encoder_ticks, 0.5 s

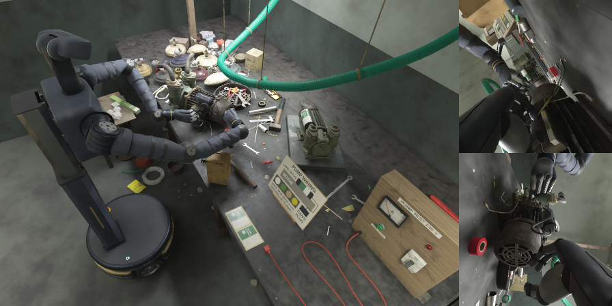R joints 57 19 -47 36 128 -61 -154, 738 -103 893, 74 50 -46, -43 87 24, 26, tips 15 26 125, 24 67 125, 6 67 126, -10 41 66, -21 39 59. L joints 73 30 -124 101 -41 -64 42, 596 74 864, 97 23 -12, -24 97 0, 0, tips 18 -38 106, 19 -53 108, 7 -45 62, -10 -44 56, -22 -42 51. Torso joints 691. Base. Camera 34 -1117 1932, 37 57 -73, 83 -55 0
2696,2264,1518,2458,3507,1355,291,26,15,26,125,24,67,125,6,67,126,-10,41,66,-21,39,59,2873,2384,643,3198,1583,1317,2522,0,18,-38,106,19,-53,108,7,-45,62,-10,-44,56,-22,-42,51,691,0,0,2048

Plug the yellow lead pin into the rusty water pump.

2697,2263,1518,2455,3507,1355,290,26,15,27,125,24,67,125,6,67,126,-10,41,66,-21,39,59,2869,2382,643,3191,1579,1318,2525,0,19,-47,102,21,-44,103,7,-45,62,-10,-43,56,-22,-42,51,691,0,0,2048
